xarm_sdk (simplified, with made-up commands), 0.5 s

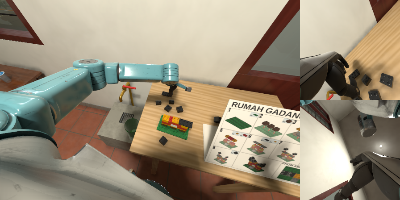R 376 -242 430, 90 22 38, -43 54 72, 96, tips 15 -12 123, 21 106 124, 4 106 125. L 600 142 98, 0 0 -100, -99 -15 0, 26, tips 16 -18 107, 16 -75 107, 6 -43 75. Base. Head 29 52. Camera 145 36 587, 55 30 -78, 48 -88 0
right.set_servo_cartesian([376.5, -242.1, 430.4, 62.1, 35.5, 86.4])
right.set_gripper_position(850)
right.move_thumb(15.0, -12.0, 123.1)
right.move_index(21.2, 105.7, 124.2)
right.move_middle(4.1, 106.2, 125.3)
left.set_servo_cartesian([600.0, 142.1, 98.5, 179.7, 0.1, -81.5])
left.set_gripper_position(232)
left.move_thumb(16.2, -18.2, 106.9)
left.move_index(16.5, -75.4, 107.1)
left.move_middle(6.0, -43.4, 74.5)
base.move(0.0, 0.0, 0.0)
head.move(28.7, 51.5)

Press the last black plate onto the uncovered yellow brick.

right.set_servo_cartesian([376.9, -242.0, 430.0, 62.2, 35.5, 86.4])
right.move_thumb(15.0, -11.9, 123.1)
right.move_index(21.2, 105.6, 124.3)
right.move_middle(4.0, 106.1, 125.3)
left.set_servo_cartesian([648.0, 181.3, 66.9, 179.9, 0.0, -80.9])
left.move_thumb(16.1, -18.0, 107.0)
left.move_index(16.5, -74.7, 107.5)
left.move_middle(6.0, -43.4, 74.6)
base.move(0.1, -0.1, 0.0)
